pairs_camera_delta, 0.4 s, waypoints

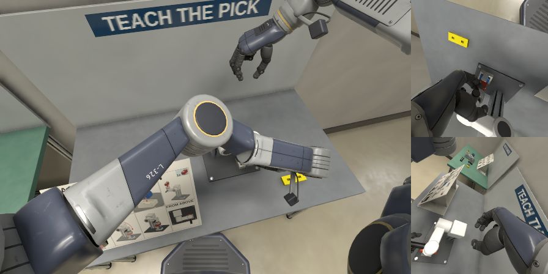R 120 -175 537, 0 54 84, -100 0 0, 28, tips 15 25 124, 24 68 126, 6 68 126, -10 40 66, -22 39 59. L 173 81 676, -73 -12 67, -62 -29 -73, 40, tips 14 -19 123, 25 -74 126, 6 -74 126, -10 -40 65, -21 -39 60. Base. Head 0 57. Camera 789, 0 -54 -84

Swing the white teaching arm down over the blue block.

R: position x=+1 y=+0 z=+1 grip=-1 thumb thumb_x=+0 thumb_y=+0 thumb_z=+0 index index_x=+0 index_y=+0 index_z=+0 middle middle_x=+0 middle_y=+0 middle_z=+0 ring ring_x=+0 ring_y=+0 ring_z=+0 little little_x=+0 little_y=+0 little_z=-1 | L: position x=+5 y=+1 z=-4 grip=-2 thumb thumb_x=+1 thumb_y=-2 thumb_z=+1 index index_x=+0 index_y=+0 index_z=+0 middle middle_x=+0 middle_y=+1 middle_z=+0 ring ring_x=+0 ring_y=+0 ring_z=+1 little little_x=+0 little_y=+1 little_z=+0 | base forward=+0 left=+0 turn_left=+0.0 | head pan=+0.0 tilt=-0.1
